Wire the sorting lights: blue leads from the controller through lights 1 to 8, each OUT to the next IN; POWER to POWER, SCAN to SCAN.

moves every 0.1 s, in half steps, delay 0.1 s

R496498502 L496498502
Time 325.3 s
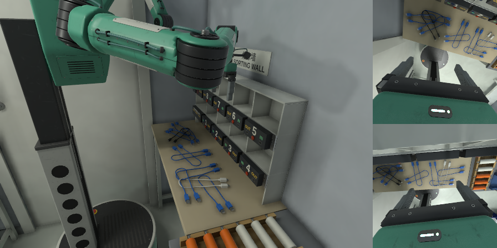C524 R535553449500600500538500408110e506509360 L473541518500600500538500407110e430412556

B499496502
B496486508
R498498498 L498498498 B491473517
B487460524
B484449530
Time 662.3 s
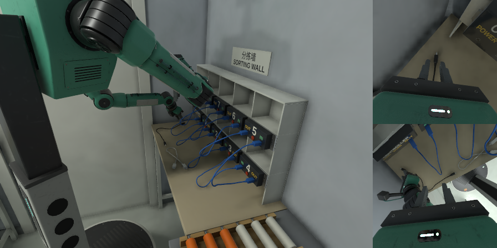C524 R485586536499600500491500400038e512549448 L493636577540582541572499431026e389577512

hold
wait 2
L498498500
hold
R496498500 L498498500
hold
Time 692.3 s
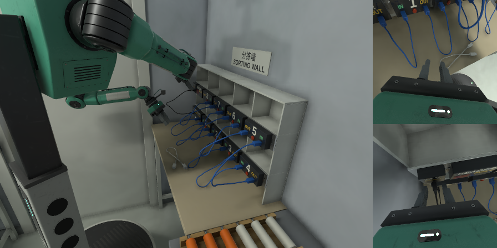C524 R508578574554583515527500404038e498528474 L477612509561576478467499406026e352579521

R502474426498514514500e553508461 L524484417502530504500
R506488398494520518500 L526486413502530504500
R506498384494522522500 L526488413504532504500
R502502382496524522500 L526492411504534506500
R500506382497524524500 L528494413502536504500
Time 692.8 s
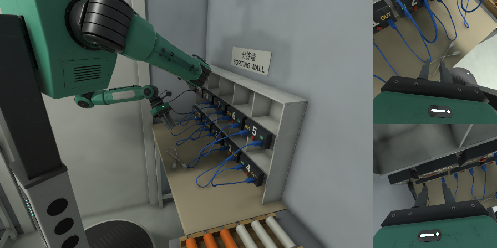C524 R509575550541591506511501401038e514535458 L484609487549579464442500419026e366579521

R498508384497524524500e542540421 L530494415502536504500
R496512386498524522500e548526417 L530498419502536502500
R496512388500524522500e558504415 L530500421502534502500
R494512386500524522500e566484409 L532508423502536502500
R492512386501524524500e568468405 L533516429502534502500
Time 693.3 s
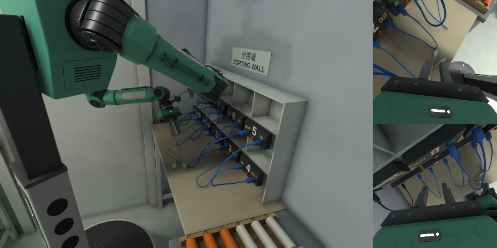C524 R508578521522597499490501400038e528540435 L493610465534581452419499442026e385576517

R486512390503524524500e554476405 L529534453500528500500
R482512396503524524500e534500403 L519554476500518498500
R476512404502522522500e518516406 L508566492500510498500
R472510411504520520500e512518406 L500570498
R472510411504520520500e510514400 L496572502
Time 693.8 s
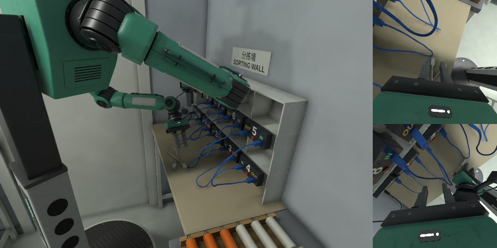C524 R504581495503600500471501404038e537539409 L498624458526581448411500455026e393575511

R476508414506518520500 L496568500
R483506436504514514500 L498548498
R487504460502510508500 L498528500
R492502482500504504500 L498512502
R494500494500502502500 L496506504
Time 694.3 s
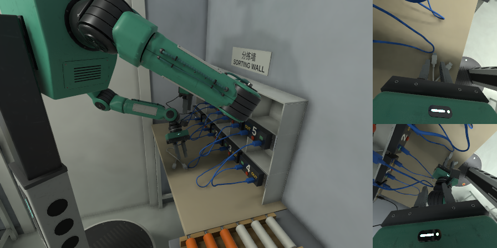C524 R501583480492600504460501408038e537540392 L498636458526581448411500455026e393577507

hold
R498498498
hold
L498498498
hold
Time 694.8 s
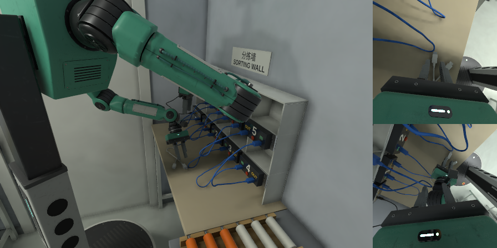C524 R501583480492600504460500409038e537540391 L498636458526581448411500455026e393577507

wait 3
R496498500 L496498500
R494498502 L496498502
hold
hold
R498498500
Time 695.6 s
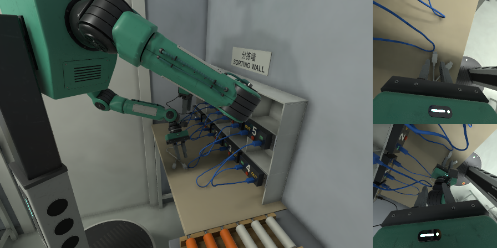C524 R500583480492600504460500409038e537541392 L498636459526581448411500455026e393577507

hold
L498502498500498500500
L500508496500496500500
L500516492500492500500
L502522488500488500500
L504526486500490500500
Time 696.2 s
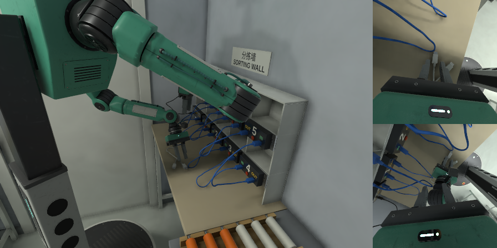C524 R500583480492600504460500409038e537541392 L498639458528581449413500451026e392578505

L506524486
L506520486
L506516486
L504512490
hold
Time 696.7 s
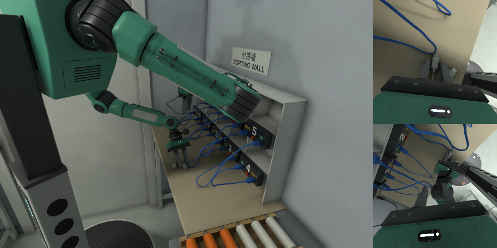C524 R500583480492600504460500409038e537540392 L500644454530581450415499448026e395578501

L498504496500500500475
hold
hold
hold
hold
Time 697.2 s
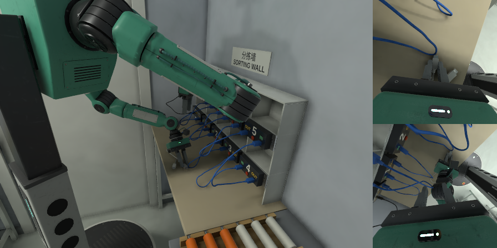C524 R500583480492600504460500409038e537540392 L501644455531581450415500448015e395578501

hold
R498500496502502504500 L486500498
R498502492502508508500 L474496501
R496504484506516512500 L460488507
R494504480508520516500 L454472511
R493506476510522518500 L464438509
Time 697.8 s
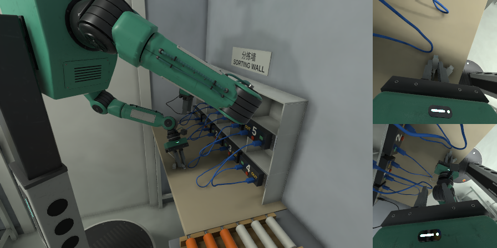C524 R500584478485599508453500412038e537541384 L495643455530581450415500448015e388580505

R494508478510520516500 L482408502
R493510476512520516500 L496392500
R493510476512522516500 L496392500498500500500
R491512470512522516500 L486394500494500498500
R487514466514522518500 L472398503490502494500
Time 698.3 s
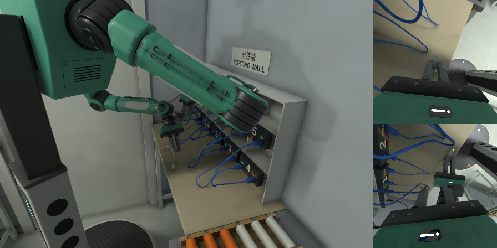C524 R499586472474594522436500423038e534538367 L491619456530581450415499448015e385578512

R481518460516522516500 L458400503486504490500
R473524457516524516500 L452400501482504488500
R467536453518524516500 L458398501480504488500
R463546451518524516500 L474396501478504488500
R461556449520526516500 L494394502478504488500
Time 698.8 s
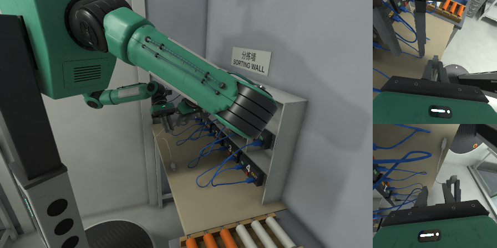C524 R494594461467584542422500438038e529530346 L482592457536570438413500450015e376578519

R459560451522528514500 L512396504478502488500e516494504
R463564453522528512500 L522396504478502488500e528492499
R471564453524526511500 L526396503480502488500e534490499
R491564452526526513500e469496461 L528394505480500486500
R511560456526524511500e488492480 L528394503480500488500
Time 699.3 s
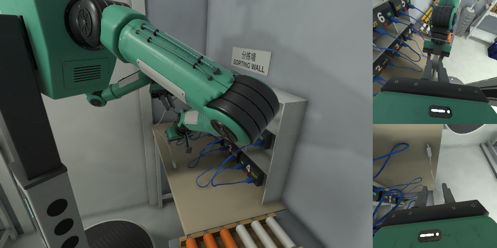C524 R486610448470570565409500459038e521526333 L486565458540553426412499452015e383575520

R523546469520518508500e520482514 L522408502484500490500
R530530485514512504500e539478535 L516420500488500494500
R528520495510510502500e537482537 L510428502492500496500
R510514508 L504422502496500496500
R496508520502502500500 L498416498
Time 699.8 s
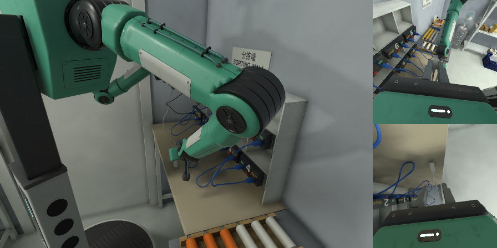C524 R492621443477557579404500472038e527523338 L491543459543542420412499452015e393570521

R485504530 L496434498
R485504534 L496458498
R485504538 L496480500
R483502540 L498488500
R481502540
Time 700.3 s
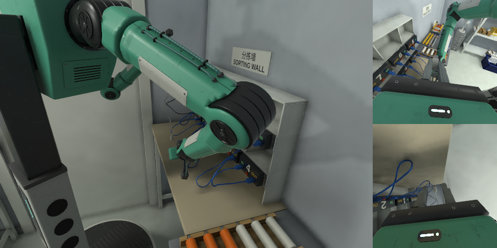C524 R490622451477557579404500472038e519535337 L491531459543541420412500452015e398566523

R485502538
R487502538
R487502538
R489502532
R491500526 L496498500
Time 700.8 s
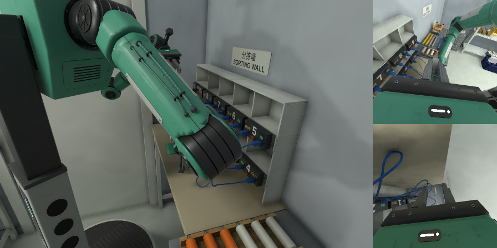C524 R487623462477557579404500472038e508549337 L492531459543541420412500452015e398566523

R492500516
hold
R496498502
R496498500
hold
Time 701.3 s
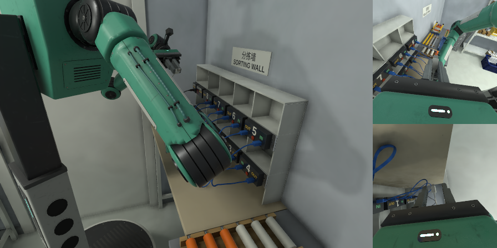C524 R486624465477557579404500472038e507552338 L491531459543541420412500452015e398566523

hold
hold
hold
hold
hold
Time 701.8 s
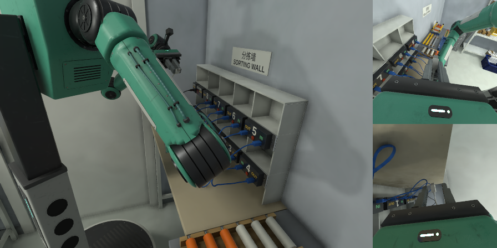C524 R486624464477557579404500472038e506552338 L491531459543541420412500452015e398566523

hold
hold
hold
hold
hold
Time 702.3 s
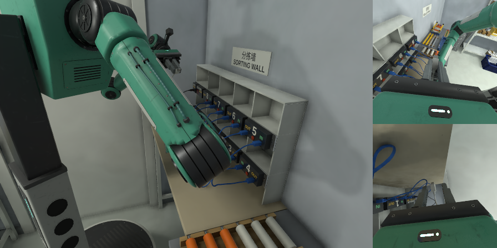C524 R486624464477557579404500472038e506552338 L491531459543541420412500452015e398566523

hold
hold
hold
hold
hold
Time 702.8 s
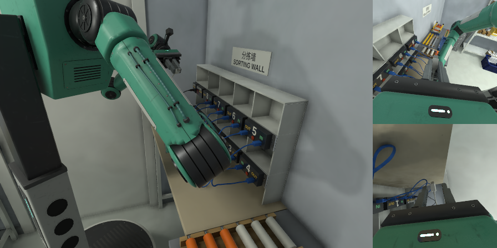C524 R486624464477557579404500472038e506552338 L491531459543541420412500452015e398566523

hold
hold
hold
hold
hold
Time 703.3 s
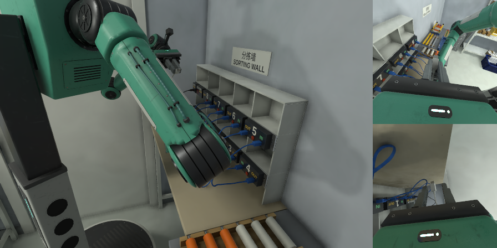C524 R486624464477557579404500472038e506552338 L491531459543541420412500452015e398566523

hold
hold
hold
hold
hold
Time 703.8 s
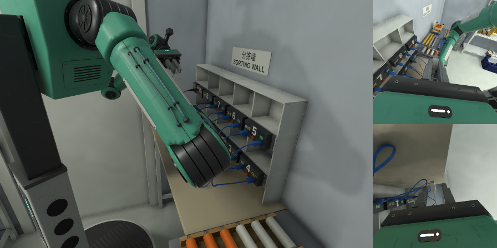C524 R486624464477557579404500472038e506552338 L491531459543541420412500452015e398566523

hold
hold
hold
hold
R496498508502496500500
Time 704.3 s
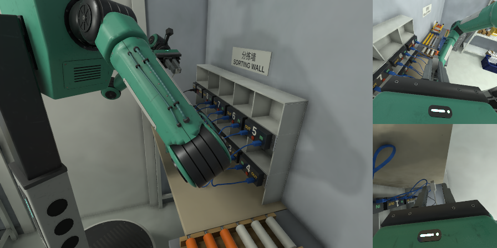C524 R486624464477557579404500472038e506552338 L491531459543541420412500452015e398566523

R496498520504492502500
R499498536506488502500e549494549
R499498546508486502500e539504553
R493502546506490502500e513520542
R489504538e493528530
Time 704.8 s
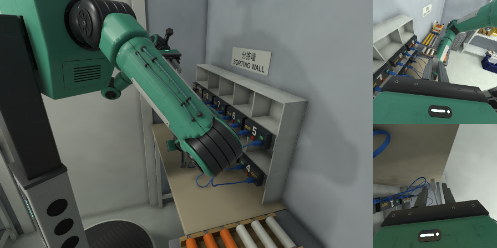C524 R486624472469553579407500464038e515552348 L492531459543541420412500452015e398566523

R485506528500498500500
R488506520
hold
R496500504
hold
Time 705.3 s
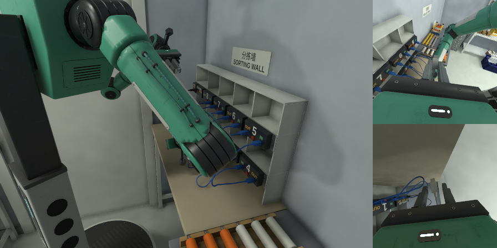C524 R484626478468552579407500463038e513557351 L491531459543541420412500452015e398566523

R498498500500500500462
hold
hold
hold
hold
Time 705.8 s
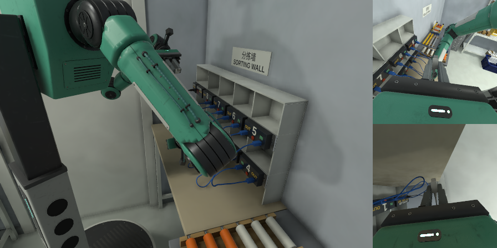C524 R484626478468552579407499463015e513557351 L491531459543541420412500452015e398566523

hold
R488494496498498498500 L496510508500496500500
R478490492492494496500 L496526520502490502500
R464484487484488492500 L499550538504484504500
R452478483476484489500 L499570554506478504500
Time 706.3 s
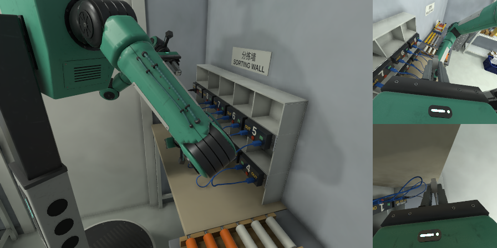C524 R480624477466558574409500458015e512557351 L492536463548543423415499447015e393568524

R444476479472482487500e492512506 L501584566508474506500
R444474479472480485500e500512518 L501588568510470506500
R448476483472478483500 L503588570510470508500
R458478489474478483500 L503582568508472508500
R468480497476476483500 L503574566506472508500e458518491
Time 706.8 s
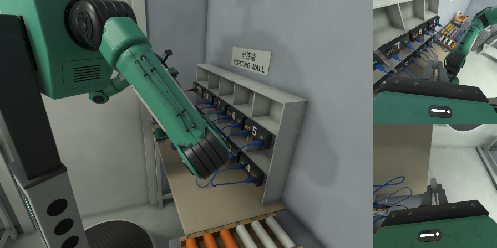C524 R467618472464578551418500443015e511561355 L493559480562551441431499427015e378574525

R478484504476474481500 L503568564506472508500
R492488516478474480500 L505558562506474508500
R507490526480474480500 L505552562506474508500
R515492532480472480500 L505550564506474508500
R521492536482472478500 L503550564504474508500
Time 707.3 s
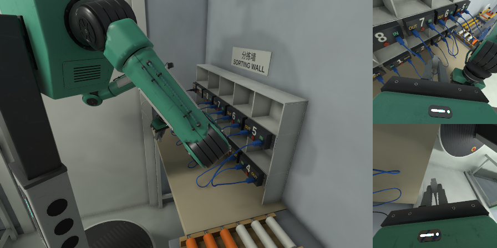C524 R467616477470592526434500425015e515565375 L496575497570559460451499413015e370577524

R525492539483472476500 L503548566504474508500
R527492541483474476500e518494596 L505550568504472508500
R531490543483474476500 L505550568504472508500
R535490545485474476500 L505550568504474508500
R537490545487472474500 L507550568504474510500
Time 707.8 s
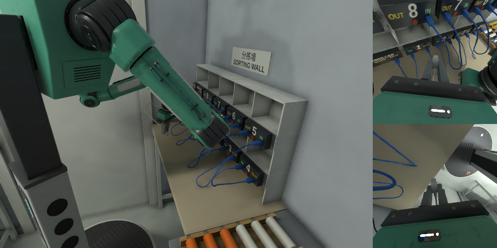C524 R475614488487599506454500411015e519564399 L498589515573565479473498404015e368578522

R539488545489472474500 L507548566502474510500
R541488543491472474500 L507546564502474508500
R543490543493472474500 L507544562502474508500
R545488545493472472500e509468566 L509546562502476508500
R545488545495474472500e509466562 L509544562500476508500
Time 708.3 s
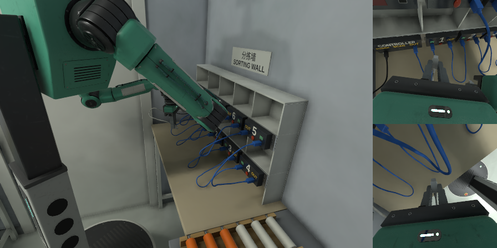C524 R486612500511599498479500402015e521558417 L500602533570571496496498400015e371578520

R545488545497474472500 L509544564500476510500
R547488545497472472500 L509544566500474510500
R549486545499472472500 L509548570500474510500
R549488545499472472500 L511552570500472510500
R547488545501472472500e509470534 L515544566500474508500
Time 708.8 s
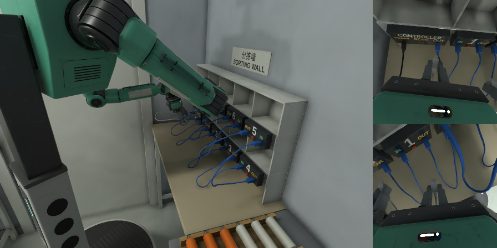C524 R499609513535593501504500400015e523551429 L504615551562577511519498402015e380576520

R547488545503472474500e511468530 L517534552500480506500
R549488543505474474500 L521522536500488504500
R547488539505476476500 L522510520
R535490529504482484500 L518502508
R520492518504488490500 L514500504
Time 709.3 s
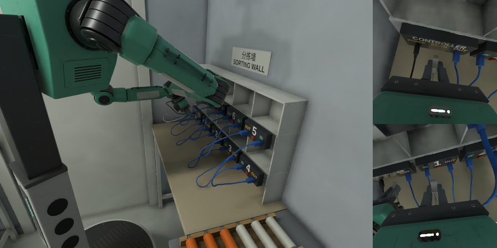C524 R511607523553584514525500403015e525544434 L510621559559579516529499404015e389573520

R508496508
R502498502502498498500 L502498500
hold
hold
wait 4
L504498500500500502500
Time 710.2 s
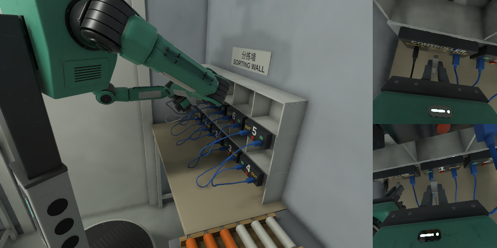C524 R512606525554582517528501404015e525544434 L511621560559579516529499404015e390572520

L510498502500498504500
L514496502500498504500
L514498502
L512498504
L510498504
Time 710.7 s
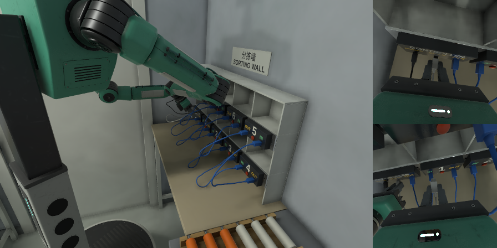C524 R512606524554582517528501404015e525544434 L514621560556581517529499404015e395570520

L510498504
hold
hold
hold
R500498500 L516500506
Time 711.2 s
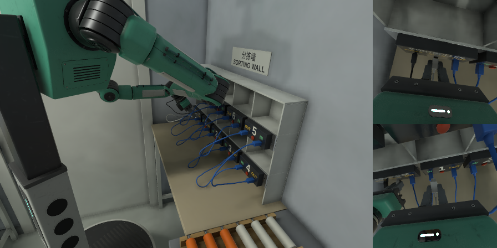C524 R512606524554582516528501404015e525544434 L514621560556581516529499404015e396569520

L524502509
L530504509
L532506511
hold
hold
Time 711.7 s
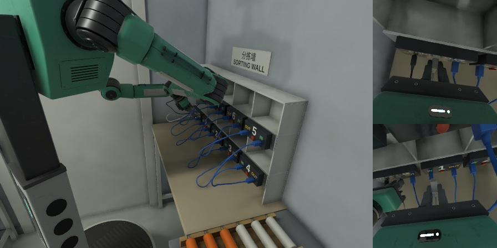C524 R511606524555582517528501404015e525544434 L516621561555582515529499404015e400566521

hold
L530504511
hold
hold
L530504511
L532504511
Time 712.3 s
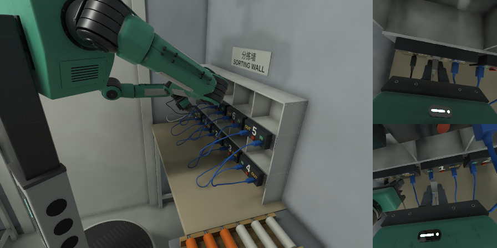C524 R512606524555582517528501404015e525544434 L516621561555582515529499404015e401566521

L532504511
hold
hold
hold
L530504511
L534504511
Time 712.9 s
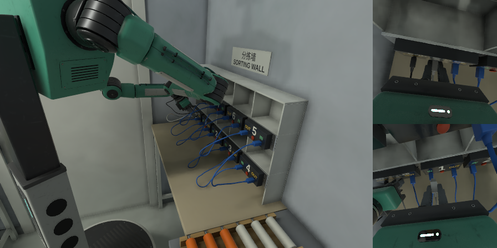C524 R512606524555582517528501404015e525544434 L517621561555582515529499404015e401566521

hold
hold
hold
L522502510
L514500506504498494500
